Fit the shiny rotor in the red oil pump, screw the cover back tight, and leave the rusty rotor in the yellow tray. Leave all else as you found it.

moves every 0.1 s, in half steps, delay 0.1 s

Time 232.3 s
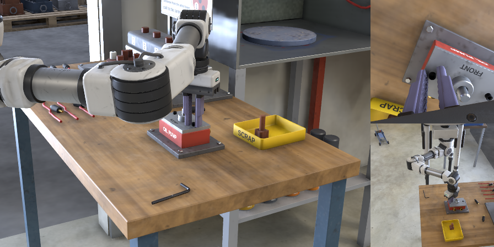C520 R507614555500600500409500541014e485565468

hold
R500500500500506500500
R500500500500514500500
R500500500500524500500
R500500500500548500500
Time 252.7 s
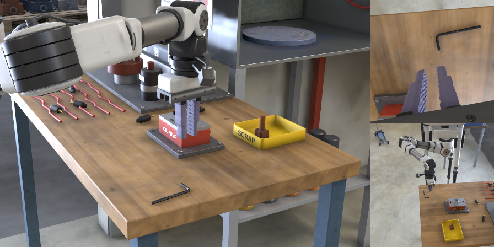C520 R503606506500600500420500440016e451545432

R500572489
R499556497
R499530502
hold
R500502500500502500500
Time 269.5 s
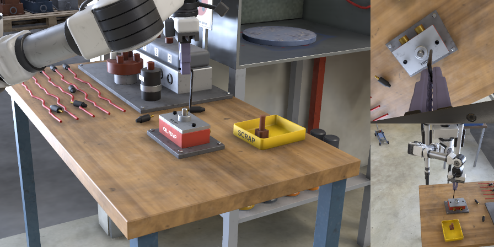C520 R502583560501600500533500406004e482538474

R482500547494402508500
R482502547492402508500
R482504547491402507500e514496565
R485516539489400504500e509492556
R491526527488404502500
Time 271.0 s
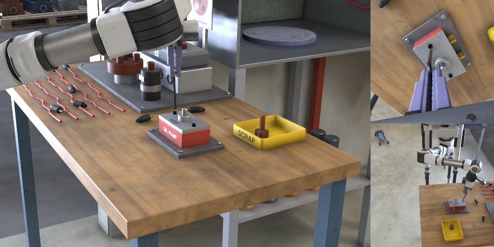C520 R497591576502599486599500517004e488541494

R498506504
R499506502
R500506500
R500506500
R501504498504500500500
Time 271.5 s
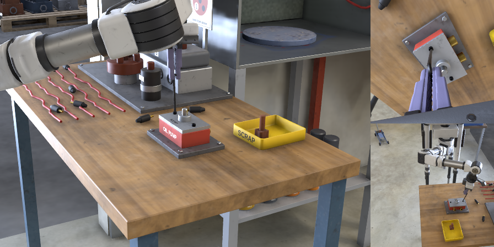C520 R496593576502599486599500517004e489542494

R502504494513500501500
R502504490518500503500
R502504486520500504500
R503504484520500504500
R503506484520500504500
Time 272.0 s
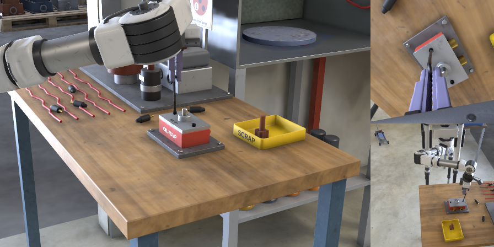C520 R497593574500600501599500517004e488547484

R503504488
hold
hold
R500506500500506500500
R498508499500512500500
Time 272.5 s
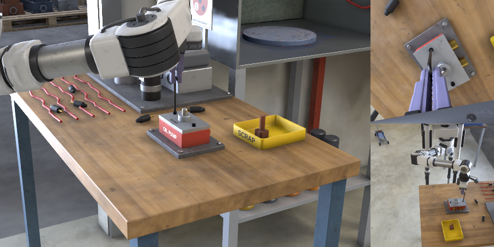C520 R497593572499600507599500514004e487549480

R498508499500522500500
R496508500498530499500
R496508500498534499500
R496508500497536501500
R497508501499536502500
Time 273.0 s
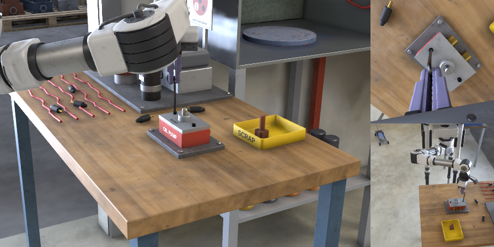C520 R496593572501600507600500491004e487546479

R496508500499534502500
R495508502500534500500
R495504502498534499500
R497502503500536500500
R497502503500536500500
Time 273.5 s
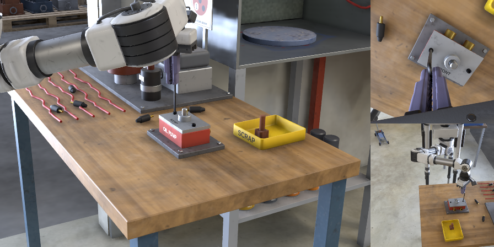C520 R495594573503600506592500461004e486544479

R497502503500534500500
R497502503500534500500
R497502503500536500500
R497502503500536500500
R497502503500536500500
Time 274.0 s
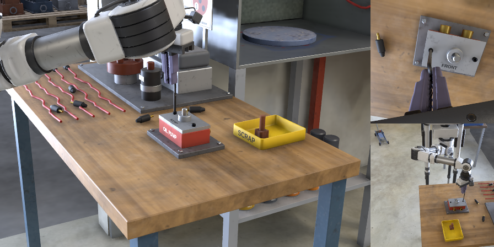C520 R494594573504600505577500436004e485540480

R497502503500534500500
R498502504500528500500
R499502502500520500500
R499502502500514500500
R499502502500512500500
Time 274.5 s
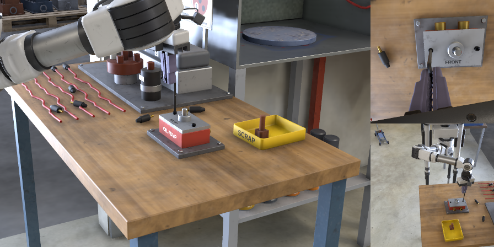C520 R494594574505600504562500421004e485538481

R499502502500514500500
R499502502502514501500
R499502502502514501500
R502502501500512500500
R501502503500512500500
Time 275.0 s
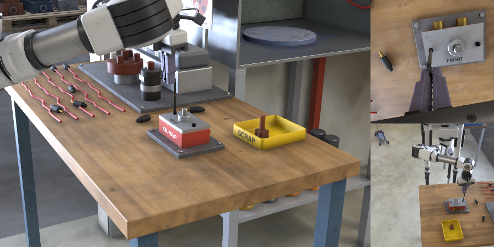C520 R493594574506600503554500416004e484537481

R499502502500514500500
R499502502500514500500
R499502502500514500500
R501502503500514500500e504508502
R501502503500514500500
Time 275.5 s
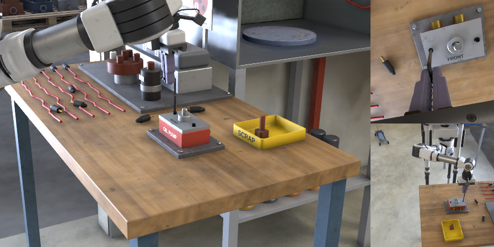C520 R493594574506600502544500410004e484536482

R501502503502514501500e506514502
R499502502502514501500e506514501
R500500500500498500500e498496499
hold
hold
